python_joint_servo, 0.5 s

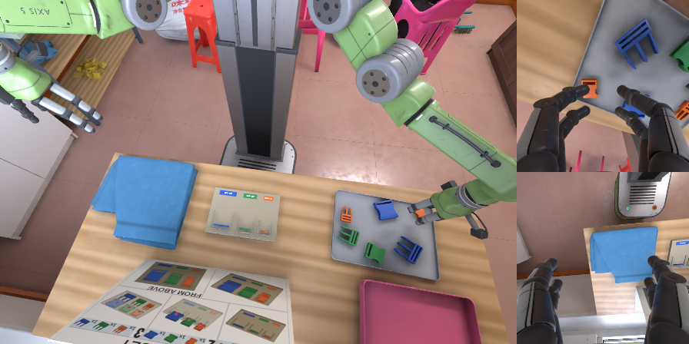R joints 32 -43 93 67 106 164 -16, 358 -368 297, 0 0 -100, 0 100 0, 126, tips 18 -74 147, 18 74 147, -18 74 147, -18 -74 147. L joints 56 6 41 38 32 -103 90, 341 584 71, 0 -1 -100, 40 -92 0, 39, tips 18 28 147, 18 -27 146, -18 -27 146, -18 27 146. Torso joints 834. Base. Camera 603 161 733, -41 -10 -91, -21 98 -2
right.servo_j([0.556, -0.744, 1.630, 1.172, 1.851, 2.856, -0.276])
right.gripper.move(0.126)
right.move_thumb(0.018, -0.074, 0.147)
right.move_index(0.018, 0.074, 0.147)
right.move_middle(-0.018, 0.074, 0.147)
right.move_ring(-0.018, -0.074, 0.147)
left.servo_j([0.978, 0.108, 0.711, 0.669, 0.565, -1.804, 1.568])
left.gripper.move(0.039)
left.move_thumb(0.018, 0.028, 0.147)
left.move_index(0.018, -0.027, 0.146)
left.move_middle(-0.018, -0.027, 0.146)
left.move_ring(-0.018, 0.027, 0.146)
torso.move(0.834)
base.move(0.000, 0.000, 0.000)

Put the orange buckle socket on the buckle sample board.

left.servo_j([1.019, 0.227, 0.586, 0.592, 0.504, -1.685, 1.515])
left.move_thumb(0.018, 0.028, 0.146)
left.move_index(0.018, -0.028, 0.146)
left.move_middle(-0.018, -0.028, 0.146)
left.move_ring(-0.018, 0.028, 0.146)
